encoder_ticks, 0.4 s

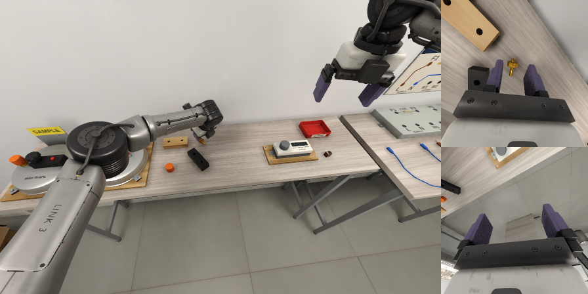R joints 123 28 -111 68 -61 97 -144, 609 -213 368, 0 0 -100, 0 -100 0, 94. L joints 91 16 -109 59 75 -77 99, 711 177 64, 27 32 -91, 78 -63 0, 41. Torso joints 298. Base. Camera 235 12 592, 62 10 -78, 16 -99 0
3451,2362,781,2821,1350,3151,415,94,3084,2226,806,2718,2906,1173,3173,41,298,0,0,2048

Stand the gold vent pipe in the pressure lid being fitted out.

3451,2362,781,2820,1350,3151,415,94,3053,2222,804,2704,2887,1197,3175,41,298,0,0,2048
